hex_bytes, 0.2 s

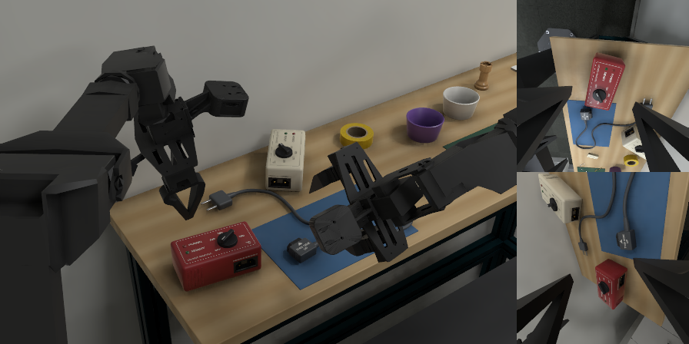R 89 594 689, -51 67 54, 44 74 -51, 66. L -104 551 676, 17 98 8, -37 -1 93, 66. Camera 711, 0 60 80, 100 1 0

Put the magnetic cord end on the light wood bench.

8007467248137FE81E009800800800800800800000
